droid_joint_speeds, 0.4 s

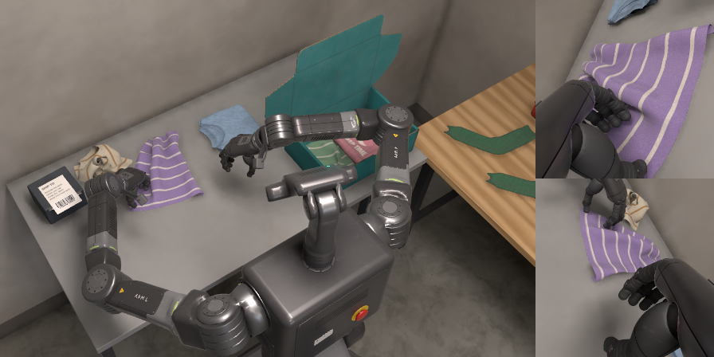R joints 84 47 -80 116 65 -65 37, 467 -106 143, 0 0 -100, 82 58 0, 47, tips 15 16 124, 21 78 125, 4 78 125, -12 79 121, -27 81 109. L joints 66 29 -63 60 88 -53 -39, 629 138 18, 5 -8 -100, -56 83 -10, 49, tips 15 -14 125, 21 -78 126, 4 -79 126, -13 -78 122, -28 -81 109. Torso joints 284. Base. Camera -447 487 1560, 48 -36 -80, -57 -82 3

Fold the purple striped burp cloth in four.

[0.00, 0.00, 0.00, 0.00, 0.00, 0.00, 0.00, 0.50, 0.000, 0.000, 0.000, 0.000, 0.000, 0.000, 0.000, 0.000, 0.000, 0.000, 0.000, 0.000, 0.000, 0.000, 0.000, 0.06, -0.06, -0.05, -0.07, -0.05, -0.09, 0.05, 0.47, -0.001, -0.003, 0.000, 0.000, 0.000, 0.000, 0.000, 0.000, 0.000, 0.000, 0.000, 0.000, 0.000, 0.000, 0.000, 0.000, 0.000, 0.000, 0.000]
